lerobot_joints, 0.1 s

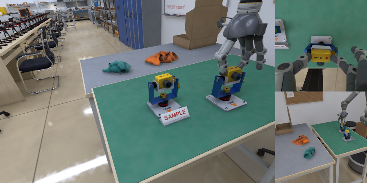R joints -19 11 -17 123 -9 54 65, 481 24 148, 0 0 -100, 16 -99 0, 52, tips 0 -39 176, 30 95 176, 0 36 178, -30 95 176. Torso joints 753. Camera 29 431 384, 85 -10 -52, -16 -98 -8
{"j1.pos": -18.9, "j2.pos": 11.4, "j3.pos": -17.1, "j4.pos": 123.3, "j5.pos": -9.3, "j6.pos": 53.5, "j7.pos": 65.4, "grip.pos": 34, "thumb_x.pos": 0.0, "thumb_y.pos": -39.3, "thumb_z.pos": 175.6, "index_x.pos": 30.3, "index_y.pos": 95.0, "index_z.pos": 175.6, "middle_x.pos": 0.0, "middle_y.pos": 35.6, "middle_z.pos": 177.6, "ring_x.pos": -30.3, "ring_y.pos": 94.9, "ring_z.pos": 176.4, "t1.pos": 752.7}

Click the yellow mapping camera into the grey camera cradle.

{"j1.pos": -18.8, "j2.pos": 11.7, "j3.pos": -17.1, "j4.pos": 123.6, "j5.pos": -8.8, "j6.pos": 52.7, "j7.pos": 65.4, "grip.pos": 24, "thumb_x.pos": 0.0, "thumb_y.pos": -19.6, "thumb_z.pos": 170.7, "index_x.pos": 30.3, "index_y.pos": 95.0, "index_z.pos": 175.5, "middle_x.pos": 0.0, "middle_y.pos": 5.7, "middle_z.pos": 168.6, "ring_x.pos": -30.3, "ring_y.pos": 94.7, "ring_z.pos": 176.4, "t1.pos": 752.8}
